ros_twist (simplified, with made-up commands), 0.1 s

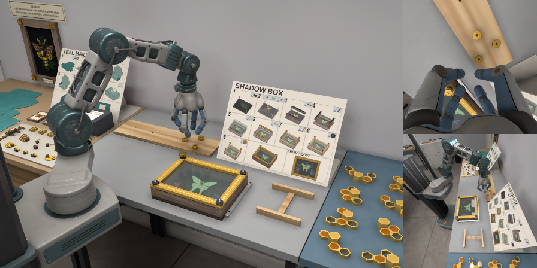R 581 43 121, 0 0 -100, 45 -89 0, 36, tips 0 -28 158, 27 0 157, 0 27 157, -28 0 157. Base. Camera -345 -940 846, 62 62 -48, 69 -72 -4

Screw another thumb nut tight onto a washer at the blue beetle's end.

twist: {linear: {x: 0.098, y: 0.048, z: -0.050}, angular: {x: 0.00, y: 0.01, z: 1.54}}
gripper: {position: 0.037}
thumb: {thumb_x: 0.000, thumb_y: 0.000, thumb_z: 0.000}
index: {index_x: 0.000, index_y: 0.000, index_z: 0.000}
middle: {middle_x: 0.000, middle_y: 0.000, middle_z: 0.000}
ring: {ring_x: 0.000, ring_y: 0.000, ring_z: 0.000}
cmd_vel: {linear: {x: 0.000, y: 0.000}, angular: {z: 0.00}}
